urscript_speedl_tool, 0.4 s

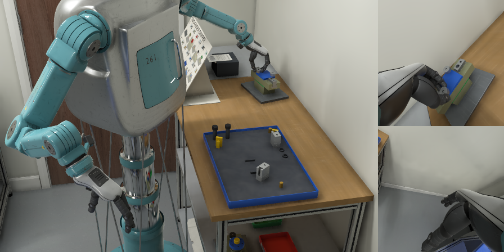R -196 795 892, 0 100 0, 86 0 -51, 96, tips 15 -12 123, 21 106 124, 4 106 125. L 304 930 2017, -1 100 0, -100 -1 -10, 17, tips 16 -31 124, 24 -63 125, 6 -63 124. Base. Camera 1888, 0 52 85, 100 1 0

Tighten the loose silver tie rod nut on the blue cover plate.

speedl(in_tool([0.000, 0.000, 0.000, 0.00, 0.00, 0.00]), a=5) # right
rq_move(0) # right
set_thumb([0.000, 0.000, 0.000]) # right
set_index([0.000, 0.000, 0.000]) # right
set_middle([0.000, 0.000, 0.000]) # right
speedl(in_tool([-0.001, -0.001, 0.001, 0.00, 0.00, 1.18]), a=5) # left
rq_move(252) # left
set_thumb([0.002, -0.021, -0.009]) # left
set_index([-0.002, 0.010, -0.004]) # left
set_middle([0.001, 0.012, -0.004]) # left
set_base([0.000, 0.000, 0.000])
